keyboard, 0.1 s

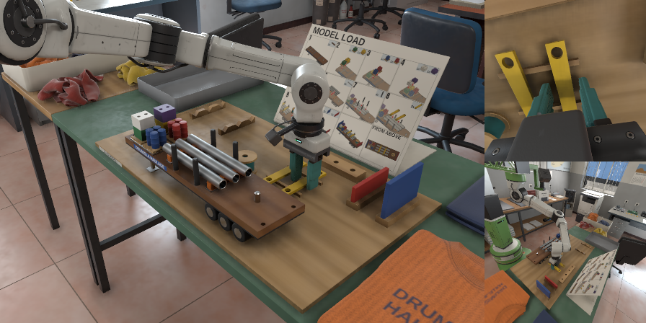R 131 573 876, 0 100 0, 65 0 -76, 40. Base. Camera 606, -1 51 86, 100 2 0

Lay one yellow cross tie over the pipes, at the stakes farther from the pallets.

> x40
